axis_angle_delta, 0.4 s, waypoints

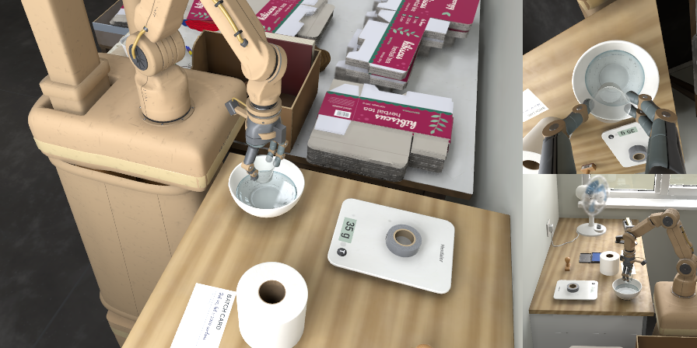R 318 -109 117, 0 -1 -100, 37 93 -1, 39, tips 0 -27 122, 10 27 123, -10 25 123. Camera 525 -734 764, -23 66 -71, 95 32 -1

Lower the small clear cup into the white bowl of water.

position: 0.5 0.8 -0.1; rotation: 0.91 -0.39 0.11 0.5; gripper: 2.4; thumb: 0.0 0.4 -0.2; index: 0.0 -0.5 -0.1; middle: 0.0 -0.4 -0.1
